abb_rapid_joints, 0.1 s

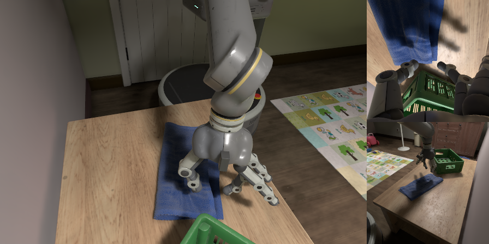R joints -59 73 17 45 -39 68 -98, 385 705 87, 6 9 -99, -89 45 -2, 46, tips 0 -36 176, 30 125 157, 0 34 178, -30 124 157. Torso joints 472. Camera 561 939 534, -29 -68 -67, -93 37 3
MoveAbsJ [-59.2,73.0,16.7,45.5,-38.6,67.5,-98.4], vmax, fine, tool0;
g_MoveTo 46.4;
Set_thumb [0.0,-35.7,176.0];
Set_index [30.3,124.8,156.9];
Set_middle [0.0,33.9,177.9];
Set_ring [-30.3,124.5,157.0];
Set_torso [472.3];

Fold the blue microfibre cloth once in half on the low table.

MoveAbsJ [-58.3,66.5,17.1,52.9,-38.2,66.9,-97.0], vmax, fine, tool0;
g_MoveTo 47.1;
Set_thumb [0.0,-36.4,175.7];
Set_index [30.3,125.2,157.0];
Set_middle [0.0,34.0,178.3];
Set_ring [-30.3,124.3,156.9];
